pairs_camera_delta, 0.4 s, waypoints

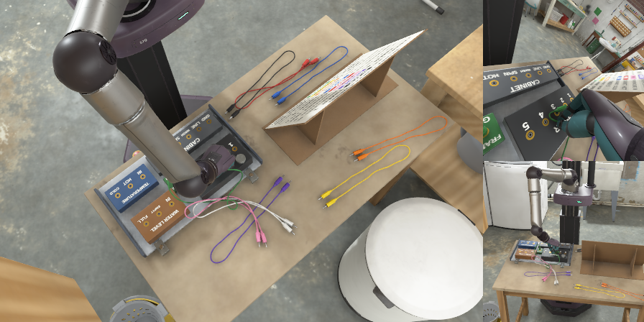R -71 20 1179, 5 38 92, 40 -85 33, 0, tips 14 41 125, 17 51 125, 6 45 62, -10 43 56, -22 42 51. Base. Camera 1149, -5 -38 -92

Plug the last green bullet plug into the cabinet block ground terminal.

position x=-2 y=+3 z=-3 grip=+5 thumb thumb_x=+1 thumb_y=-10 thumb_z=+0 index index_x=-2 index_y=+13 index_z=+1 middle middle_x=+0 middle_y=-2 middle_z=+9 ring ring_x=+0 ring_y=-3 ring_z=+8 little little_x=+1 little_y=-2 little_z=+7 | base forward=+0 left=+0 turn_left=+0.0
